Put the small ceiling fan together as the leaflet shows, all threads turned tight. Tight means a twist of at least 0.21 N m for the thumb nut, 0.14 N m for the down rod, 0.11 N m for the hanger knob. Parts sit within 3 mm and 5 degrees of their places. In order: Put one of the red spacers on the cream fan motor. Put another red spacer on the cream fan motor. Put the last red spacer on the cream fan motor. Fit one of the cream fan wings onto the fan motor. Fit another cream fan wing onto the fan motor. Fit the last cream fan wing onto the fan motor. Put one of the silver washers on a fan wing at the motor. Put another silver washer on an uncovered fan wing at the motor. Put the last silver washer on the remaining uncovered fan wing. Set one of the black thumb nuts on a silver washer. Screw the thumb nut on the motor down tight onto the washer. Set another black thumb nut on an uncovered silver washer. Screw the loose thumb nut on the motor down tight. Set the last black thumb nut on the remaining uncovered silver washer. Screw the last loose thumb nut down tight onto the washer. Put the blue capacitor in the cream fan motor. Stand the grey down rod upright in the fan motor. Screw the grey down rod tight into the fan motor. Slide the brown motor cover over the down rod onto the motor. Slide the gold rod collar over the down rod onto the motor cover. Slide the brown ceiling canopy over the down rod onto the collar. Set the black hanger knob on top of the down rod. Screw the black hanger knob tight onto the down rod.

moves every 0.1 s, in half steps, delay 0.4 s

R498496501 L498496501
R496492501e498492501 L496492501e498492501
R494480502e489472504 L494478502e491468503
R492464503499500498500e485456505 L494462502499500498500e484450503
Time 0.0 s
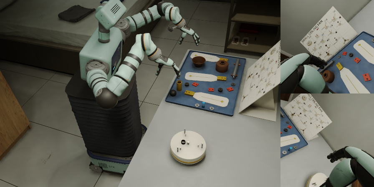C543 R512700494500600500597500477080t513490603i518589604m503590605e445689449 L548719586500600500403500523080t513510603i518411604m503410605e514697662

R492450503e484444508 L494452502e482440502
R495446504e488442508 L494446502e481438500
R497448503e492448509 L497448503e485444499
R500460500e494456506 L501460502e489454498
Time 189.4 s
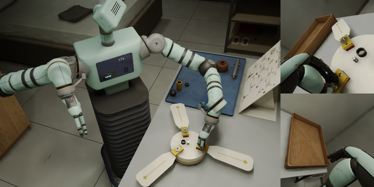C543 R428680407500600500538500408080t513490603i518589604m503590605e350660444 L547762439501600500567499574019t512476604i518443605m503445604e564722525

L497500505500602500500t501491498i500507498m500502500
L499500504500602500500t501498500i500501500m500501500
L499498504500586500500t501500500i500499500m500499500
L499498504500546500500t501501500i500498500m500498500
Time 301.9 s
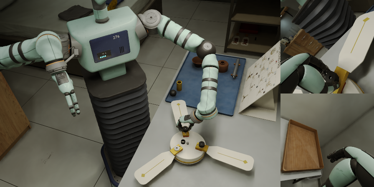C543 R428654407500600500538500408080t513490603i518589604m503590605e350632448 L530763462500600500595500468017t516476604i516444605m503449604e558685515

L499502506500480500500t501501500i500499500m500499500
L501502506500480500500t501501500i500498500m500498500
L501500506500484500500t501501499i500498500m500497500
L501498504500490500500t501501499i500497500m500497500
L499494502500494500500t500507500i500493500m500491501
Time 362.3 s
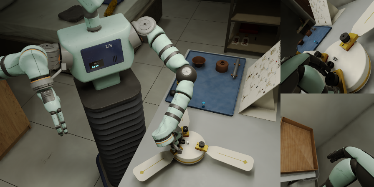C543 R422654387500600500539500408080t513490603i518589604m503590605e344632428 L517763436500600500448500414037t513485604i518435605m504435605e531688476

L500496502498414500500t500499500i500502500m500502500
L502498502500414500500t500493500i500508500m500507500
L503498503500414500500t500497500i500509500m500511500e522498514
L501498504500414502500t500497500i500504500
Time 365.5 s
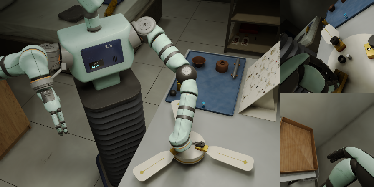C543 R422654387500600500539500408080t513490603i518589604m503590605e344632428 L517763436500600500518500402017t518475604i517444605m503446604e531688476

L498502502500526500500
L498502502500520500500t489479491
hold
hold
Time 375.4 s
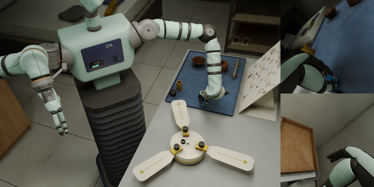C543 R422654387500600500539500408080t513490603i518589604m503590605e344632428 L563778520500600500543500410012t513473605i517448605m504450606e564678542

L498472500
L498474500
L498478500t502486495
Li499510496
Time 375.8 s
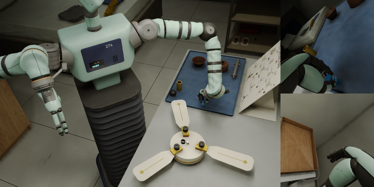C543 R423654387500600500539500408080t513490603i518589604m503590605e344632428 L563774520500600500543500410008t513470604i518449605m503449605e564675544

L498494502t502485495
hold
Lm500505498
L498498500t503484494i499510496
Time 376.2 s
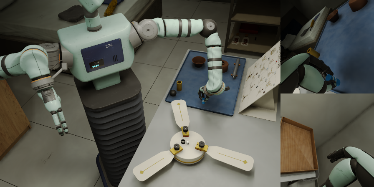C543 R422654387500600500539500408080t513490603i518589604m503590605e344632428 L563770520500600500543500410008t513470604i518449605m503449605e564672545

Li499511496
L495486497502502500500t503483494m501506498
L491466490502506500500
L486452473500508500500i499512496
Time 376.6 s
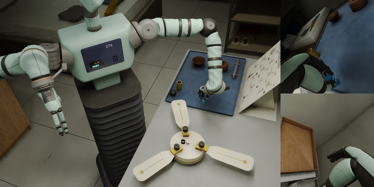C543 R423654387500600500539500408080t513490603i518589604m503590605e344632428 L563770520500600500543500410008t513470604i518449605m503449605e564672545

L474448450500512500500t502483493
L461450429500516500500t502482492i499513495m500506497
L453454410500518500500
L447460401502520502500
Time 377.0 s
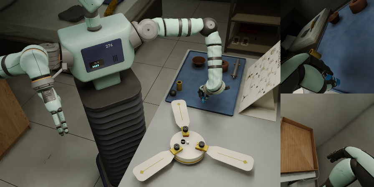C543 R423654387500600500539500408080t513490603i518589604m503590605e344632428 L562765518500600501540500409008t513470604i518449605m504450605e565669544

L443464396502522502500
L441470394500522500500
L439476395500522498500
L441482394500522500500
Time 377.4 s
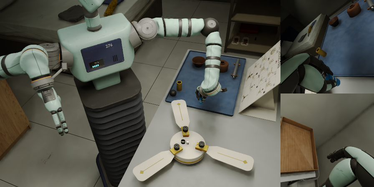C543 R422654387500600500539500408080t513490603i518589604m503590605e344632428 L554755501500600501529500404008t513470604i517449605m503450605e565670532

L441488393500524500500
L444498398500524500500
L448510405500524498500
L457524420500520498500
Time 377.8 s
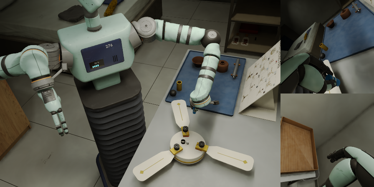C543 R422654387500600500539500408080t513490603i518589604m503590605e344632428 L541750477501600502512502401008t513470604i517449605m503450605e561673510

L470536441498516500500
L484540465498512500500
L493536485498508500500
L500524498t501483493
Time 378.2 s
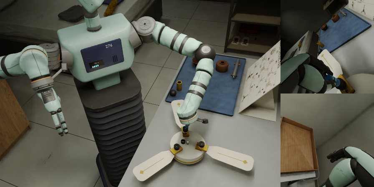C543 R422654387500600500539500408080t513490603i518589604m503590605e344632428 L529751455502600503494503400008t513470604i517449605m503450605e548679489

L500510502
hold
hold
hold
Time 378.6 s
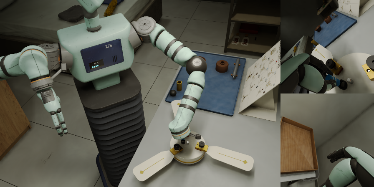C543 R422654387500600500539500408080t513490603i518589604m503590605e344632428 L525759448501600503486503401008t513470604i517449605m503450605e542685484

L503500503
L505504503
L505504503
L501502504
L499500504
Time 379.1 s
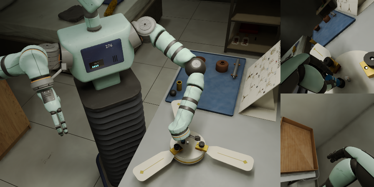C543 R422654387500600500539500408080t513490603i518589604m503590605e344632428 L526760448502600502486502401008t513470604i517449605m503450605e542686484

L499500504
L499502504
L498502502
L500504502
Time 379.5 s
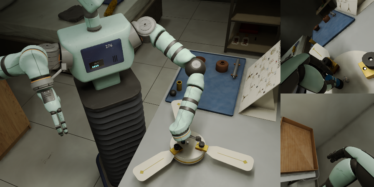C543 R422654387500600500539500408080t513490603i518589604m503590605e344632428 L526761448502600502486502401008t513470604i517449605m503450605e542687485

L502506502
L502508502
L500510502
hold
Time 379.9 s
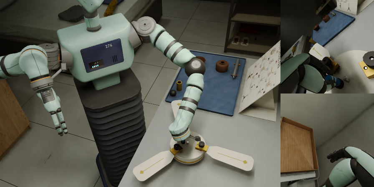C543 R422654387500600500539500408080t513490603i518589604m503590605e344632428 L526762448502600502486502401008t512470604i517449605m503450605e542687485

Lt503484494m501508496
hold
hold
L504502501
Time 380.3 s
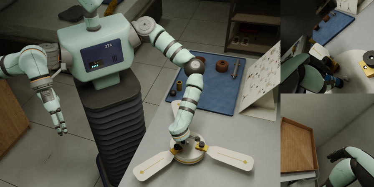C543 R422654387500600500539500408080t513490603i518589604m503590605e344632428 L526762448502600502486502401007t512469603i517449605m503449605e541687485

L504498501
L502496502
L501492504
L501490504
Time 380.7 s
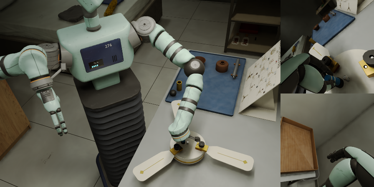C543 R422654387500600500539500408080t513490603i518589604m503590605e344632428 L526762448502600502486502401007t512469603i517449605m503449604e541687485

L498488502
L498490502
hold
hold
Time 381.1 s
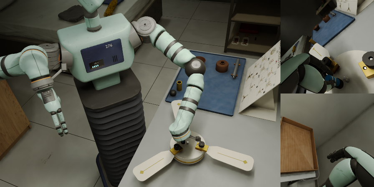C543 R422654387500600500539500408080t513490603i518589604m503590605e344632428 L526761448502600502486502401008t512470604i517449605m503450604e542686485

hold
L500502500
L502504498
L500502500
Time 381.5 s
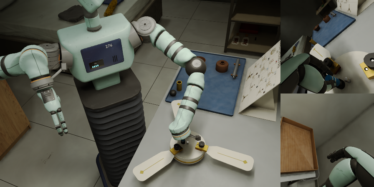C543 R422654387500600500539500408080t513490603i518589604m503590605e344632428 L526760448502600502486502401008t512470604i517449605m503450604e542686485

L498500502
L499502504
L499502504t503483494m501507498
L499500504
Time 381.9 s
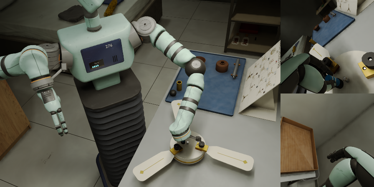C543 R422654387500600500539500408080t513490603i518589604m503590605e344632428 L526761447502600502486503401008t512470604i517449605m503450604e541686484

L498502502
L500504502
L500506502
L500508502
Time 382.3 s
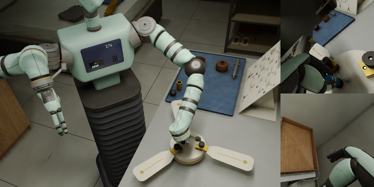C543 R422654387500600500539500408080t513490603i518589604m503590605e344632428 L526762448502600502486502401008t513470604i517449605m504450605e541687485

L500510502
hold
L502508500
hold
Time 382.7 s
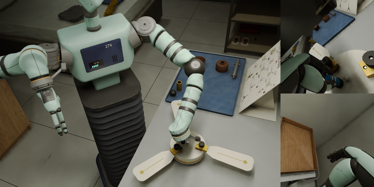C543 R422654387500600500539500408080t513490603i518589604m503590605e344632428 L526762448502600502486502401008t513470604i517449605m504450605e541687485

hold
L502504502
L502500502
L502496500
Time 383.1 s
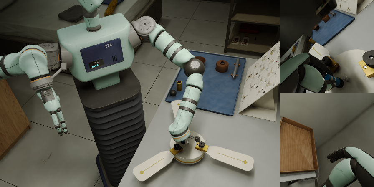C543 R422654387500600500539500408080t513490603i518589604m503590605e344632428 L526762448502600502486502401007t513469604i517449605m504449605e541687484

L500492502
L500490502
L498488502
hold
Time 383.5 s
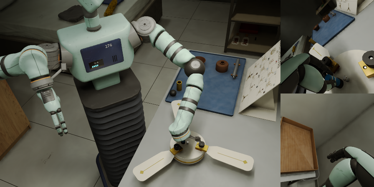C543 R422654387500600500539500408080t513490603i518589604m503590605e344632428 L526762448502600502486502401008t513470604i517449605m504449605e541687484

hold
hold
hold
L502498500505500505500
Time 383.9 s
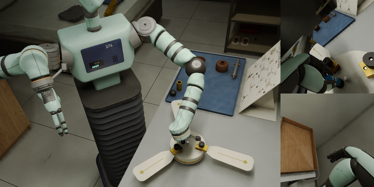C543 R422654387500600500539500408080t513490603i518589604m503590605e344632428 L526760448502600502486502401008t513470604i517449605m504450605e542686484

L504498499513500511500
L502500498515500513500
L502500498513500511500
hold
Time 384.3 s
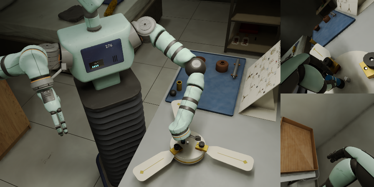C543 R422654387500600500539500408080t513490603i518589604m503590605e344632428 L526760447500600504486504401008t513470604i517449605m504450605e541686484

L500496502500500502500
hold
hold
hold
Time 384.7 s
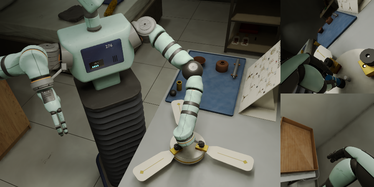C543 R422654387500600500539500408080t513490603i518589604m503590605e344632428 L526761447492599513485512402008t513470604i517449605m504450605e538687481

hold
L500498502496500499500
L498498502491500498500
L499496504489500496500
L499496504489500496500
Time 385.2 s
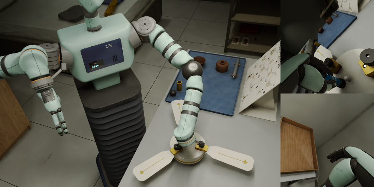C543 R422654387500600500539500408080t513490603i518589604m503590605e344632428 L526760447492599513485511402008t513470604i517449605m504450605e538687481

hold
Lm500507496
hold
hold
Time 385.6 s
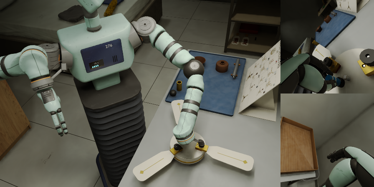C543 R422654387500600500539500408080t513490603i518589604m503590605e344632428 L526760447494600506486505401008t513470604i517449605m504450605e541687484

L498498502496500499500
L499498504492500500500
L499500504
L499502504498500500500
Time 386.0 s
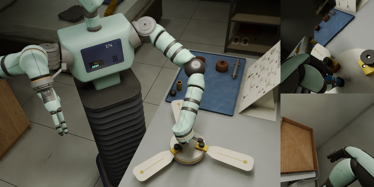C543 R422654387500600500539500408080t513490603i518589604m503590605e344632428 L526760447494600505486504401008t514470604i517450605m503450604e541687484

L499502504
L499500504
L499500504
L501502504
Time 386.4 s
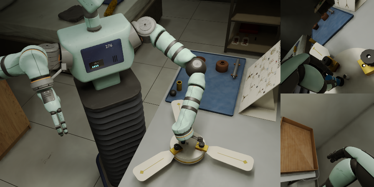C543 R422654387500600500539500408080t513490603i518589604m503590605e344632428 L526761447494600501486500401008t514470604i517450605m503450604e542687486

L500502502
L500504502
L500506502
L500508502
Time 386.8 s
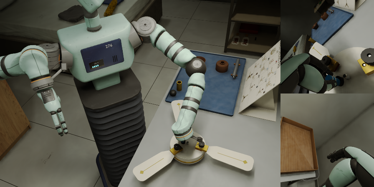C543 R422654387500600500539500408080t513490603i518589604m503590605e344632428 L526762447494600501486500401007t514470604i517450605m503450604e542687486

hold
Lt500483493
hold
hold
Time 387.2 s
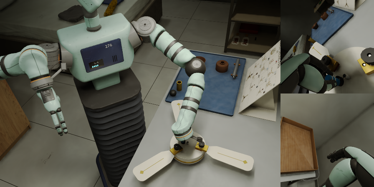C543 R422654387500600500539500408080t513490603i518589604m503590605e344632428 L526762447494600501485500401007t514470604i517450605m503451604e542688486

L500504502
L500500502
L500494502
L501490504
L501488504
L498488502
L498492502
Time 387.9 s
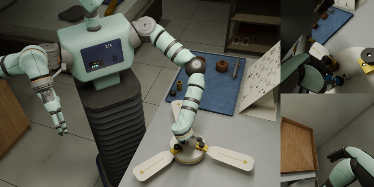C543 R422654387500600500539500408080t513490603i518589604m503590605e344632428 L526762447494600501485500401007t513470604i517450605m503450604e542687486

hold
hold
hold
L502498502499500496500
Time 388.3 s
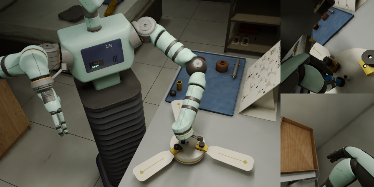C543 R422654387500600500539500408080t513490603i518589604m503590605e344632428 L526760447494600501485500401007t513470604i517450605m503450604e543686486

L504498501498500492500
L504498501
L502500502
hold
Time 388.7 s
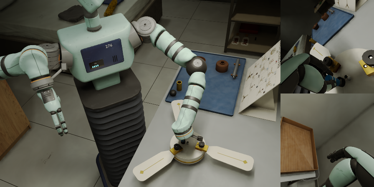C543 R422654387500600500539500408080t513490603i518589604m503590605e344632428 L526760447495600501485500401007t513470604i517450605m503450604e543686486

hold
L501500504
hold
L499500504
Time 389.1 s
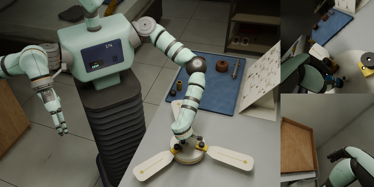C543 R422654387500600500539500408080t513490603i518589604m503590605e344632428 L527760447498600501485500401007t513470604i517450605m503450604e543686486

L497502505
L499502504
L501502504
L500502502
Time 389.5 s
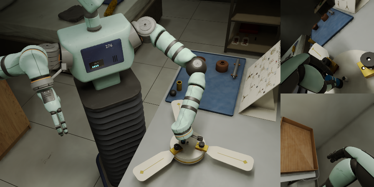C543 R422654387500600500539500408080t513490603i518589604m503590605e344632428 L527761447498600501486500401007t513470604i517450605m503450604e543687486

L500502502
L500504502
L500506502
hold
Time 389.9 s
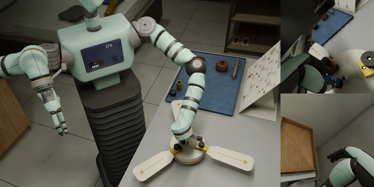C543 R422654387500600500539500408080t513490603i518589604m503590605e344632428 L527762448498600500486500401007t513470604i517450604m503450604e543687486

L502506502
hold
hold
L500502502
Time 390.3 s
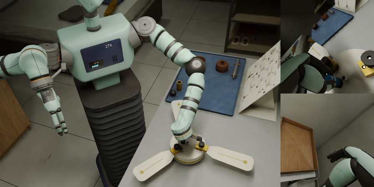C543 R422654387500600500539500408080t513490603i518589604m503590605e344632428 L526762448498600500486500401007t513470604i517450604m503450604e542687486

L500498502
L502494502
L500490502
L499486504
L499486504
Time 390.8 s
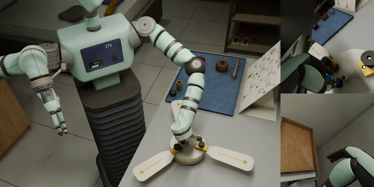C543 R422654387500600500539500408080t513490603i518589604m503590605e344632428 L527762448498600501486500401007t513470604i517450604m503450604e542687486

hold
hold
hold
hold
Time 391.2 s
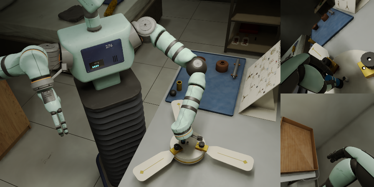C543 R422654387500600500539500408080t513490603i518589604m503590605e344632428 L527760448498600500486500401007t513470604i517450605m503450604e543686486

L500500500
L498504500
hold
L497500505
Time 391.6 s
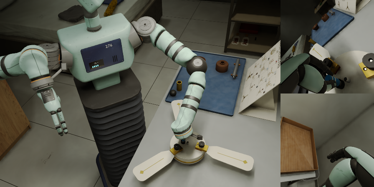C543 R422654387500600500539500408080t513490603i518589604m503590605e344632428 L527760448498600501486500401007t513470604i517450605m503450604e543686486

L499502504
L499502504
L499500504
L500500502
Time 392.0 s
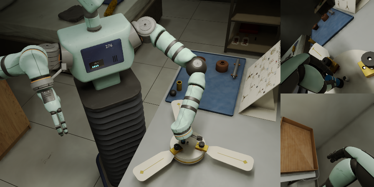C543 R422654387500600500539500408080t513490603i518589604m503590605e344632428 L526761448498600501486500401007t513470604i517450605m503450604e543686486

L500502502
L500504502
L500504502
hold
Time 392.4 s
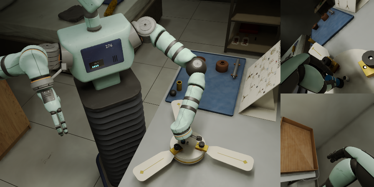C543 R422654387500600500539500408080t513490603i518589604m503590605e344632428 L526762448498600501486500401007t513470604i517450605m503450604e543687486

L500500500
hold
hold
hold
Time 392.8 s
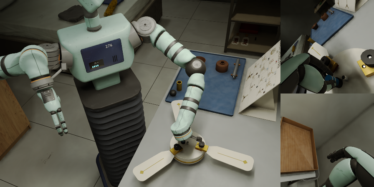C543 R422654387500600500539500408080t513490603i518589604m503590605e344632428 L526763448498600501486500401007t513470604i517450605m503450604e542688486

L500492502
L500488502
L500488502
L500488502
L498488502
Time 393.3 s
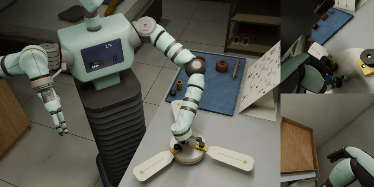C543 R422654387500600500539500408080t513490603i518589604m503590605e344632428 L526763448498600501486500401008t513470604i517450605m503450604e542688486

L498488502
hold
hold
hold
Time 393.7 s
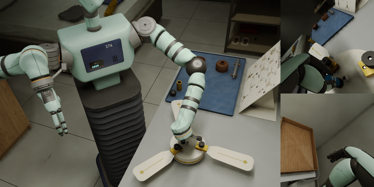C543 R422654387500600500539500408080t513490603i518589604m503590605e344632428 L526761448498600500486500401008t513470604i517450605m503450604e543686486

L502498500
L502500498
L502500498
L502498500
L500498500
